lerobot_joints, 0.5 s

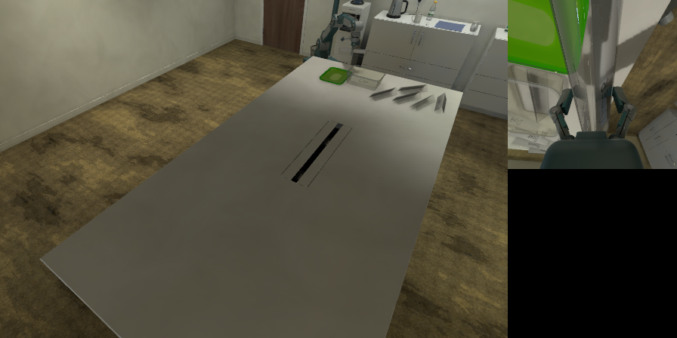R joints 17 34 53 1 92 117, 589 -174 144, 1 1 -100, -72 70 -1, 57. Base. Camera 2296 -1937 1044, -65 34 -68, 46 89 0
{"j1.pos": 17.2, "j2.pos": 34.3, "j3.pos": 52.5, "j4.pos": 0.5, "j5.pos": 92.4, "j6.pos": 117.1, "grip.pos": 81, "forward.pos": 0.0, "left.pos": 0.0, "turn_left.pos": 0.0}

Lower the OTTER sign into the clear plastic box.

{"j1.pos": 17.2, "j2.pos": 34.3, "j3.pos": 52.5, "j4.pos": 0.5, "j5.pos": 92.5, "j6.pos": 117.1, "grip.pos": 67, "forward.pos": 133.0, "left.pos": 80.0, "turn_left.pos": -7.1}
